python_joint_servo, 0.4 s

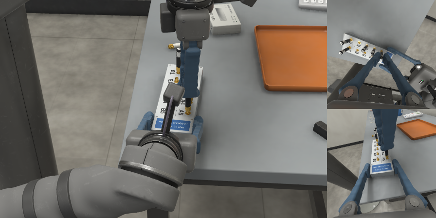R joints 20 23 -24 102 -121 109 -103, 404 -22 24, -28 86 -42, 95 31 0, 69. L joints 105 19 -109 113 -107 85 -84, 414 17 84, 0 1 -100, 51 -86 -1, 8. Camera 694 -627 604, -35 69 -63, 90 45 -1
right.servo_j([0.342, 0.407, -0.415, 1.778, -2.116, 1.898, -1.800])
right.gripper.move(0.069)
left.servo_j([1.825, 0.330, -1.910, 1.975, -1.871, 1.486, -1.459])
left.gripper.move(0.008)

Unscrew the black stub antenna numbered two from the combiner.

right.servo_j([0.344, 0.408, -0.417, 1.779, -2.117, 1.899, -1.800])
right.gripper.move(0.059)
left.servo_j([1.735, 0.359, -1.813, 1.979, -1.980, 1.604, -0.438])
left.gripper.move(0.000)
